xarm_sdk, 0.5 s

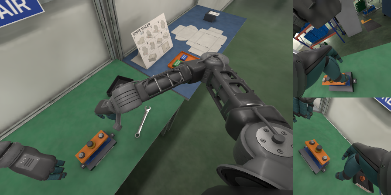R 471 -126 195, 1 0 -100, 93 36 1, 32, tips 15 14 124, 15 79 125, 6 43 74, -10 41 66. L 469 125 196, 1 -1 -100, 93 36 0, 32, tips 15 -15 124, 15 -79 125, 6 -43 74, -10 -40 66. Base. Camera 204 -55 701, 35 -43 -83, -78 -63 0
right.set_servo_cartesian([471.3, -126.3, 195.1, 179.6, 0.3, 110.9])
right.set_gripper_position(285)
right.move_thumb(15.0, 14.0, 124.4)
right.move_index(15.2, 79.2, 125.0)
right.move_middle(5.9, 43.3, 74.0)
right.move_ring(-9.7, 40.6, 66.1)
left.set_servo_cartesian([469.4, 125.1, 195.6, 179.8, 0.6, 111.3])
left.set_gripper_position(282)
left.move_thumb(15.1, -14.5, 124.3)
left.move_index(15.2, -79.4, 125.3)
left.move_middle(6.2, -43.2, 73.8)
left.move_ring(-10.1, -40.3, 65.9)
base.move(0.0, 0.0, 0.0)

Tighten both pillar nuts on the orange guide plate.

right.set_servo_cartesian([457.9, -187.8, 232.0, 179.8, 0.5, 128.7])
right.set_gripper_position(287)
right.move_thumb(15.1, 13.9, 124.4)
right.move_index(15.3, 79.3, 125.0)
right.move_middle(6.0, 43.1, 74.4)
right.move_ring(-9.7, 40.6, 65.4)
left.set_servo_cartesian([455.7, 186.4, 233.1, 180.1, 0.4, 128.9])
left.set_gripper_position(283)
left.move_thumb(15.2, -14.3, 124.3)
left.move_index(15.2, -79.5, 125.2)
left.move_middle(5.7, -43.7, 73.2)
left.move_ring(-9.9, -40.6, 65.4)
base.move(0.0, 0.1, 0.0)
